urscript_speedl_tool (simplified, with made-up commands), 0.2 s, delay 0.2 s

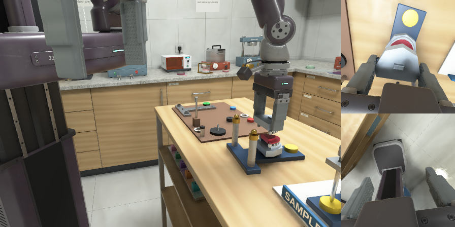R -69 22 255, 0 100 0, -44 0 -90, 94. L 250 219 557, 0 100 0, 18 0 -98, 73. Base. Camera 1187, -1 33 95, 100 3 0

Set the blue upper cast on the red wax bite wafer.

right: speedl(in_tool([0.000, 0.000, 0.000, 0.00, 0.00, 0.00]), a=5)
right: rq_move(0)
left: speedl(in_tool([0.000, 0.000, 0.000, 0.00, 0.00, 0.00]), a=5)
left: rq_move(84)
set_base([0.000, 0.000, 0.00])
